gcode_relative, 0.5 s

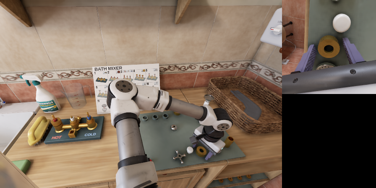R 647 -71 903, 0 0 -100, 50 86 0, 59. Base. Head 28 37. Camera 247 41 1473, 70 37 -61, 47 -88 0

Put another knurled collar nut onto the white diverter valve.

G91 G1 X0.1 Y0.5 Z5.7 A0.0 B0.0 C0.0 S31.5
